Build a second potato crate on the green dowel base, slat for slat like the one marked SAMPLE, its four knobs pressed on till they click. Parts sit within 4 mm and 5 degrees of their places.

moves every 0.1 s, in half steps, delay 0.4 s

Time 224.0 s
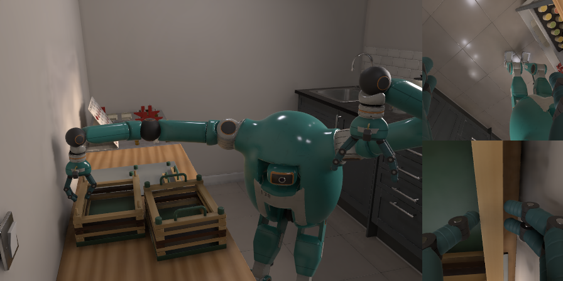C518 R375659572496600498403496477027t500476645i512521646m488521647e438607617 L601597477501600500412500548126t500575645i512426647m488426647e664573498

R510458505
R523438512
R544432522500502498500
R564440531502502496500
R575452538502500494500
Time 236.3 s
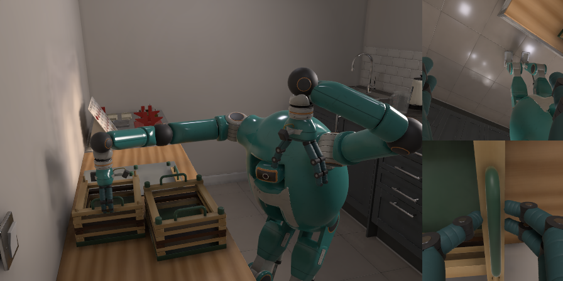C518 R409655543501600495523495403020t500481644i512518646m488518646e450609607 L557597478501600500434500575126t500575645i512426647m488426647e624573476

Ri500503500m500503500
Rt500498500i500502500
Rm500502500
R500496500t500498500i500501500m500502500
R500472500i500501500
R500444502t500498501
R503424510i500501500
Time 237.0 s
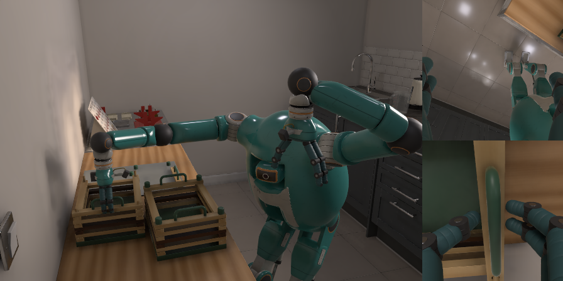C518 R409655543501600495523495403028t500477645i512523646m488523646e450609607 L557597478501600500434500575126t500575645i512426647m488426647e624573476

R508420525502500500500
R518440554504500500500
R528468578504502500500e478490597
R533490593504500500500e479490611
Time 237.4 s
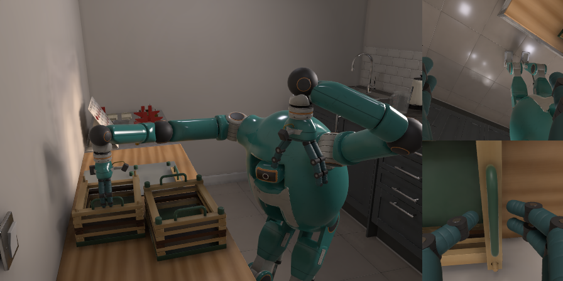C518 R409647543501600495523495403032t500475645i512524646m488524646e451606607 L557597478501600500434500575126t500575645i512426647m488426647e624573476

R535502595506500500500e491486614
R533508593e498486604
R532506583504500498500e505486591
R520506552
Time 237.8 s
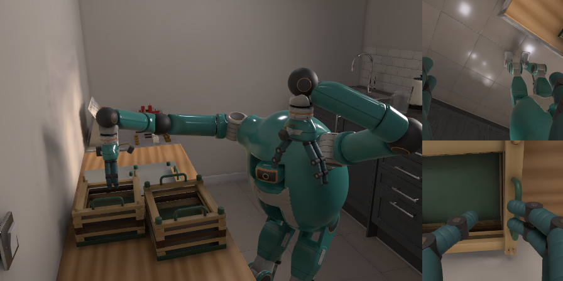C518 R413636556500600497523497403032t500475646i512524646m488524646e448601618 L557597478501600500434500575126t500575645i512426647m488426647e624573476

hold
R500502500
hold
B500500499
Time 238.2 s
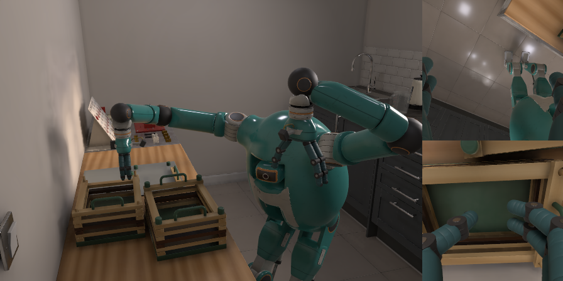C518 R419636573499600499523500403032t500475646i512524646m488524646e447598641 L557597478501600500434500575126t500575645i512426647m488426647e624573476

B499498489
B498496472
B498494456
R498500504 B497493449
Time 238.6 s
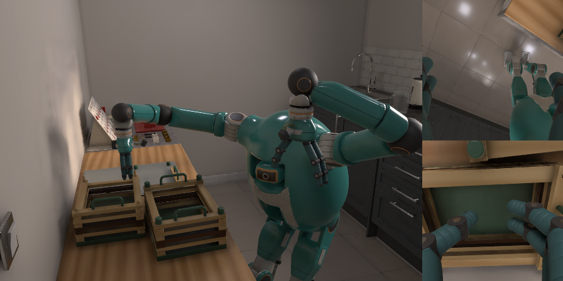C518 R420637575500600500523500403032t500475646i512524646m488524646e447598643 L557597477501600500434500575126t500575645i512426647m488426647e624573476

B497493453
B498495468
B499498487
hold
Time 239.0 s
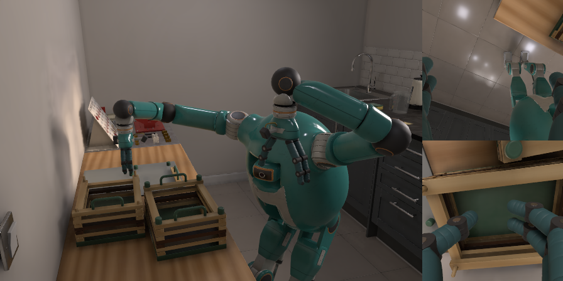C518 R418636592500600500514500401032t500475646i512524646m488524646e450598654 L545597482501600500441500581126t500575645i512426647m488426647e614573474

hold
hold
hold
hold
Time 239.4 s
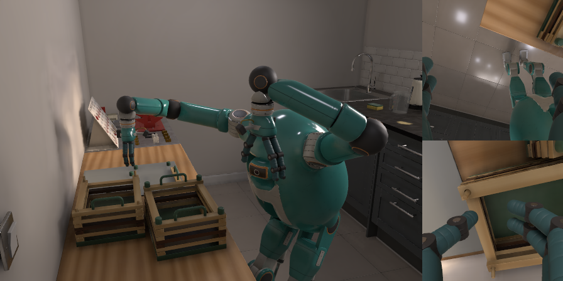C518 R417636608500600500506500400032t500475646i512524646m488524646e455598670 L535597488501600500448501585126t500575645i512426647m488426647e600573474

hold
R502500504500502500500
R514500523500514500500
R528502546500528500500
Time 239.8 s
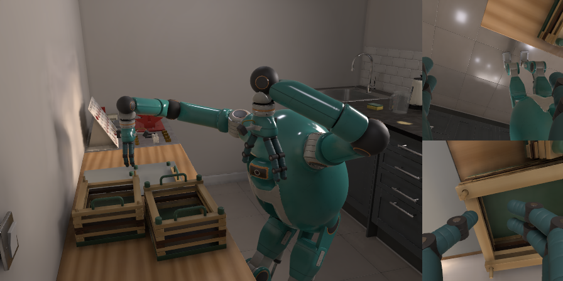C518 R417636607500600500506500400032t500475646i512524646m488524646e455598669 L535597487501600500448500585126t500575645i512426647m488426647e600573474

R536508559500534500500
R539516561500536500500
R539522561498538498500
R537524563498538498500
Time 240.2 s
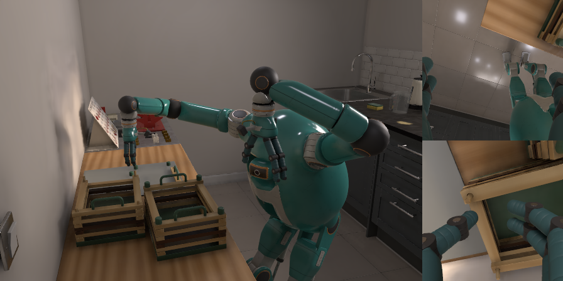C518 R419637610500600500499500400032t500475646i512524646m488524646e456597671 L535597487501600500448500585126t500575645i512426647m488426647e600573474

R537524563500536500500
R537524561500536500500
R537526561500538498500
R537526563498538498500
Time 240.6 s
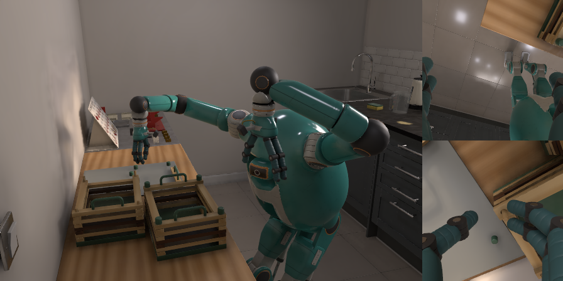C518 R427640624500600499471499404032t500475646i512524646m488524646e463596687 L535597487501600500448500585126t500575645i512426647m488426647e600573474

R537524563498538500500
R537524561500538500500
R537524561500536500500
R537524561500536500500
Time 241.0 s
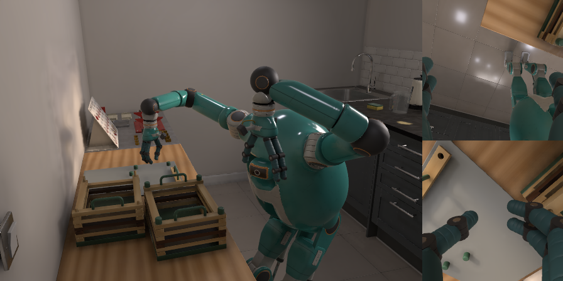C518 R433645636499600499449499414032t500475646i512524646m488524646e474591700 L535597487501600500448500585126t500575645i512426647m488426647e600573474

R537524563500538500500e566468525
R537526563498538500500
R535526561498536500500
R535530561500536500500
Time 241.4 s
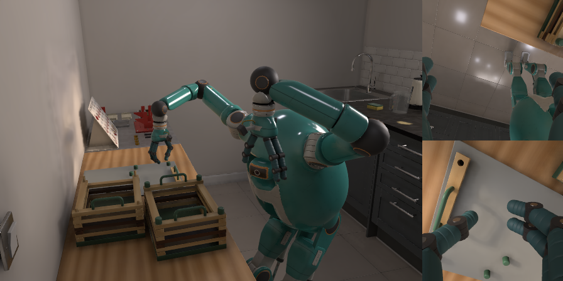C518 R442651651498600499424498435032t500475646i512524646m488524646e489582709 L535597487501600500448500585126t500575645i512426647m488426647e600573474

R532534555500534500500
R526534546500528500500
R516522527500516500500
hold
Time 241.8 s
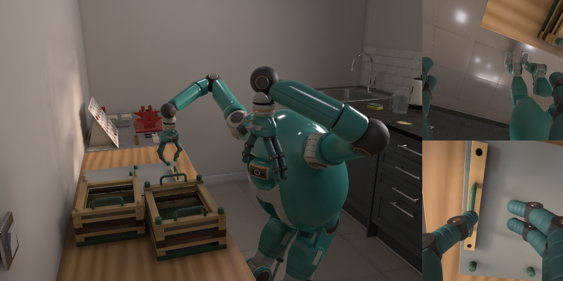C518 R450657665498600499409497458032t500475646i512524646m488524646e503575713 L535597487501600500448500585126t500575645i512426647m488426647e600573474

hold
R500500500
R500506500
R500532502
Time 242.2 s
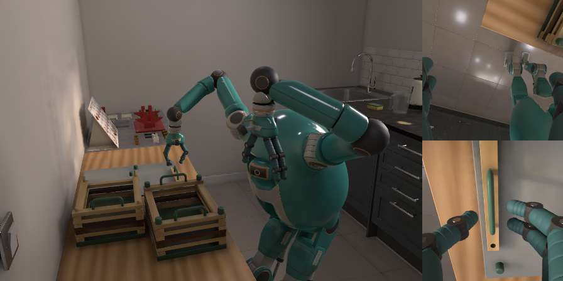C518 R455663673497600499403497474032t500475646i512524646m488524646e511571714 L535597487501600500448500585126t500575645i512426647m488426647e600573474

R500558504502502500500
R500568504
R500566500
R502554500
R502540500
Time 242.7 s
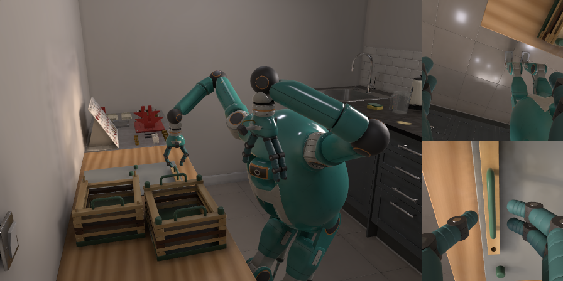C518 R455668674497600499403497474032t500475646i512524646m488524646e509571714 L535597487501600500448500585126t500575645i512426647m488426647e600573474

R500522500
hold
hold
hold
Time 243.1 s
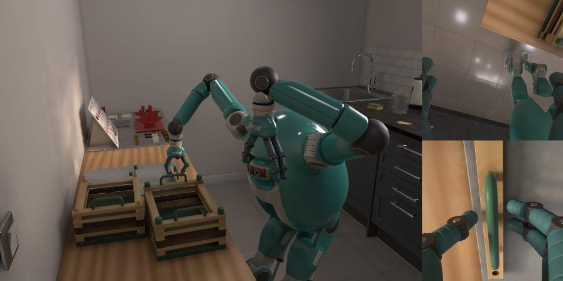C518 R455681674497600500403498475032t500475646i512524646m488524646e502575712 L535597487501600500448500585126t500575645i512426647m488426647e600573474

R500502500t500505500i500496500m500496500
R500504500
Rt500505500i500496500m500496500
Rt500500499i500496500m500496500
Ri500496500m500496500
Ri500496500m500496500
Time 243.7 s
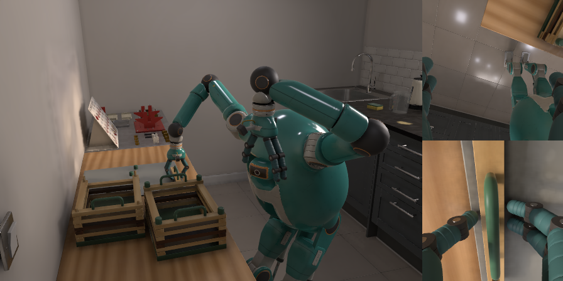C518 R455683674497600500403497475031t500475646i512524646m488524646e500576712 L535597487501600500448500585126t500575645i512426647m488426647e600573474

Ri500496500m500496500
R502500500t500500501i500496500m500496500
R502490500i500496500m500496500
R500476500i500496500m500499500
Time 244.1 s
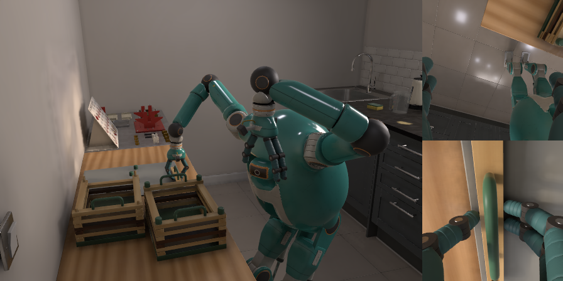C518 R455683674497600500403497475026t500476646i512520646m488520646e500576712 L535597487501600500448500585126t500575645i512426647m488426647e600573474

R500458500t500501499i500495500m500501500e528490506
R500446500t500509497i500496498m500495498e533488509
R500442500t500520492i500489495m500486495
R500444500t500503500i500498500m500498500
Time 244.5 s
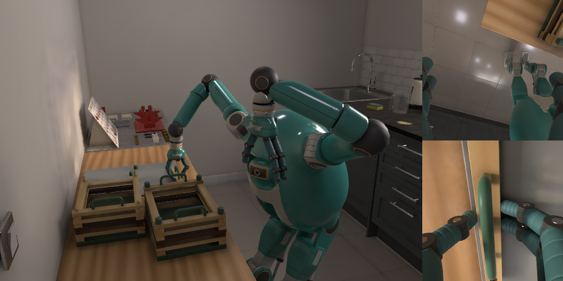C518 R455682674497600500403497475024t500475646i512516646m488516647e500575712 L535597487501600500448500585126t500575645i512426647m488426647e600573474

R500466500t500501502i500499502m500499502
Rt500497504i500501503m500501503
Rt500502501i500498501m500498501
Rt500504500i500496500m500495500
